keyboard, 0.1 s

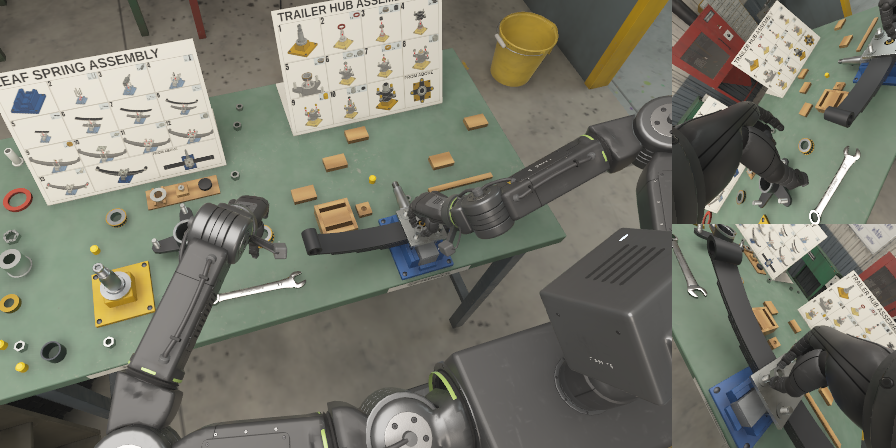R 194 850 464, -1 100 0, -67 -1 74, 6, tips 12 25 105, 13 50 106, 6 37 56, -8 35 49, -18 35 45. L -111 755 396, 0 100 0, -14 0 -99, 45, tips 13 0 104, 13 -79 106, 6 -37 62, -8 -34 55, -18 -33 50. Base. Camera 988, 3 88 48, 100 -3 0

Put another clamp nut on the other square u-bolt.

R> x6 L> x1
